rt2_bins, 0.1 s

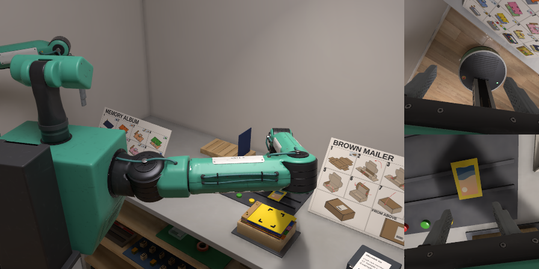R 512 -594 86, -1 1 -100, -42 -91 -1, 66. L 454 211 394, 0 0 -100, 0 -100 0, 110. Base. Camera -703 -574 893, 87 20 -44, 22 -98 0

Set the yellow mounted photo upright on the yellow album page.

0 136 125 121 128 128 128 102 128 128 128 128 128 128 0 128 128 128
